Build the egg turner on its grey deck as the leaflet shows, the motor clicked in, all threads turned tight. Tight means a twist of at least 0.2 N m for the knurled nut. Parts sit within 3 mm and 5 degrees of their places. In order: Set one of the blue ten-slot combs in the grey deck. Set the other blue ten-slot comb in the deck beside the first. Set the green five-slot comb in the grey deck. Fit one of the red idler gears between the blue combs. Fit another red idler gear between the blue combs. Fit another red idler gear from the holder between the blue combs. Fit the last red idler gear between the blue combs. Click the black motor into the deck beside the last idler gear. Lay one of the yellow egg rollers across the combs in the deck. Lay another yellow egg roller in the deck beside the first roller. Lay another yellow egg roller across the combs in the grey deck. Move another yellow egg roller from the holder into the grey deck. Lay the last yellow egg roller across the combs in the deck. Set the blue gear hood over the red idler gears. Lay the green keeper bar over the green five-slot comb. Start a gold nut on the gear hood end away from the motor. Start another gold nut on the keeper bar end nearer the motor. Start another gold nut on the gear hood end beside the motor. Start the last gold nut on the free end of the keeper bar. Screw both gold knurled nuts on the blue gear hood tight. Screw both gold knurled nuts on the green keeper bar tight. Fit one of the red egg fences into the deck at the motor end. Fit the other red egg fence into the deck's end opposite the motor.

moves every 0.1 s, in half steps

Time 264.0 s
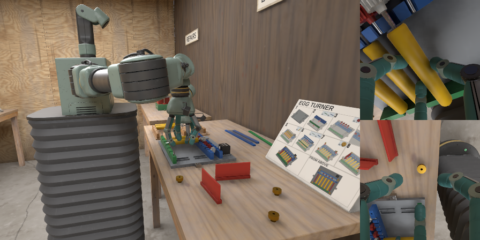C512 R503560432500600500405500531055t500464647i531518647m469518646e485506365 L507586520497600500524501403038t500524647i525487646m475487646e479521583

L498506500
L498508500
L498510500
L496510501
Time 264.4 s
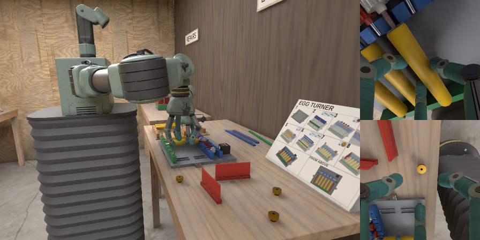C512 R503560432500600500405500531055t500464647i531518647m469518646e485506365 L507588520497600500524501403038t500524647i525487646m475487646e479522583

L496512501
L496510501
L498510502
hold
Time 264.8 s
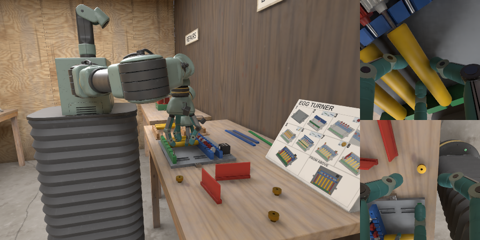C512 R503560432500600500405500531055t500464647i531518647m469518646e485506365 L507590520497600500524501403038t500524647i525487646m475487646e479524583

hold
Lt500496499i500499501m501498500
Lt500493498i499498502m501497500
Lt500490497i499497502m502497500
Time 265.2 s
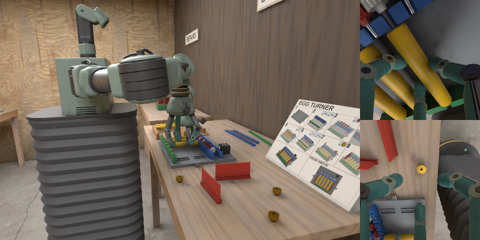C512 R503560432500600500405500531055t500464647i531518647m469518646e485506365 L507590520497600500524501403038t500523647i525485647m476485646e479524583

Lt500487496m501498501
Lt500486495i499501500m500500501
L497500505500500500500t500489496i499503499m500502500
Lt500496499i500502500m500501500
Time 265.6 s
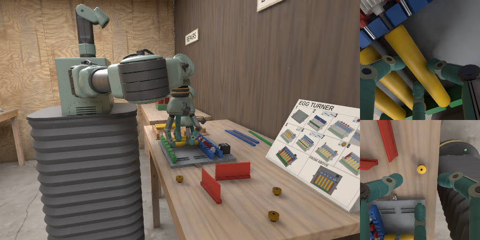C512 R503560432500600500405500531055t500464647i531518647m469518646e485506365 L507590519497600500524501403037t500521647i524483648m476483647e479524583

Lt500502500i501500500m500500499
Lt500503500i502499500m498499499
Lt500504500i503498500m497498500
Lt500504500i504498500m495498500
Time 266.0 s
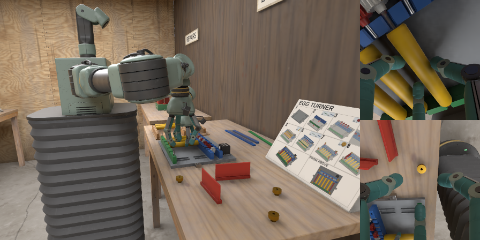C512 R503560432500600500405500531055t500464647i531518647m469518646e485506365 L507590520497600500524501403043t500526648i526482648m474482647e479524583

Lt500512499i507497499m492497500
Li504500499m495499500
Lt500507499i502501499m498501500
Lt500501500
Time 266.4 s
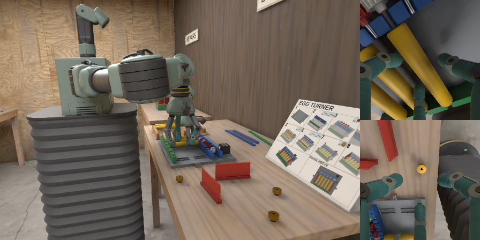C512 R503560432500600500405500531055t500464647i531518647m469518646e485506365 L507590520497600500524501403056t500536647i531482647m469482647e479524583

Lt500499500
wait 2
L498480500t500499500i499501500m501501500
L497460505
L490444526
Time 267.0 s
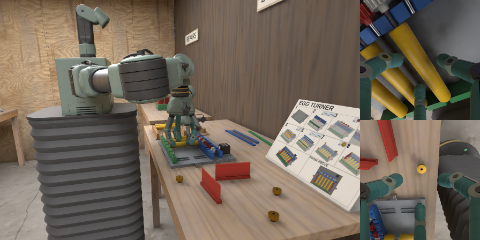C512 R503560432500600500405500531055t500464647i531518647m469518646e485506365 L507587520497600500524501403053t500535647i530482647m470483647e479522583

L481442554
L471454589
L464470616e432478598
L461484633e416488607
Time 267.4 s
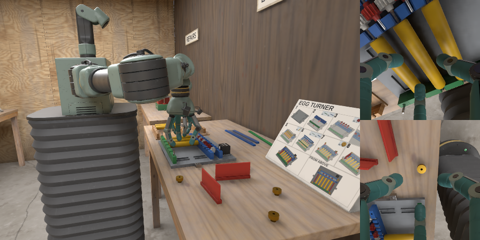C512 R503560432500600500405500531055t500464647i531518647m469518646e485506365 L503580534497600500524501403053t500535647i530482647m470483647e473516594

L458492638
L458496640
L458498640502500498500
L458498640
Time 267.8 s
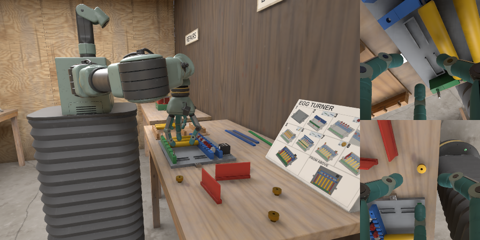C512 R503560432500600500405500531055t500464647i531518647m469518646e485506365 L497579557498600500524500403053t500535647i530482647m470483647e458515611

L458496638
L456496638
L458496638
L458498640
